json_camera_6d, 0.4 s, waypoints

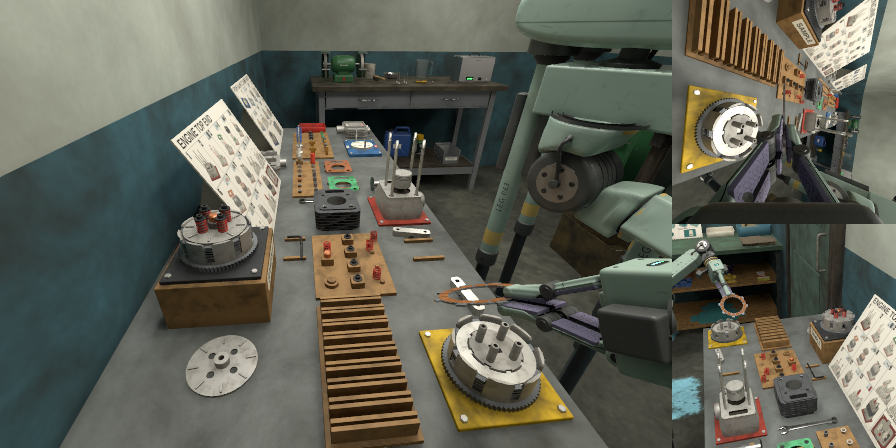R 204 82 350, -36 9 93, -16 -99 4, 3. Base. Camera 431, 1 -86 -51
{"arm": {"position": [0.204, 0.082, 0.350], "rotation": [-0.919, 0.138, -0.370, -0.163, -0.986, 0.036], "gripper": 0.003}, "base": [0.000, 0.000, 0.000]}

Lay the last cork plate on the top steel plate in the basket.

{"arm": {"position": [0.249, 0.131, 0.368], "rotation": [-0.883, 0.222, -0.413, -0.102, -0.951, -0.293], "gripper": 0.000}, "base": [0.000, 0.000, 0.000]}
